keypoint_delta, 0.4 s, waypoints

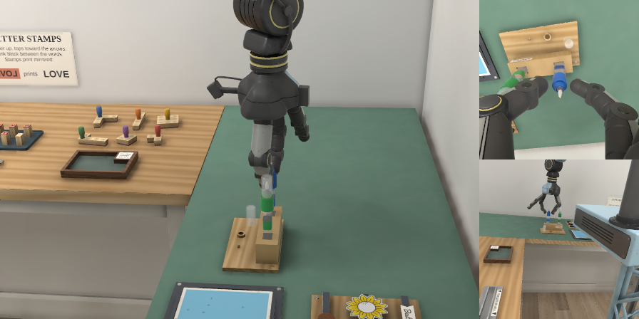R 38 496 994, 0 100 0, 31 0 95, 28, tips 0 -27 176, 30 124 157, 0 25 178, -30 125 157. Camera 630, -1 43 90, 100 3 0

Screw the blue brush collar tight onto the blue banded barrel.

R500501500542500501460500501t500500500i500500500m500500500r500500500
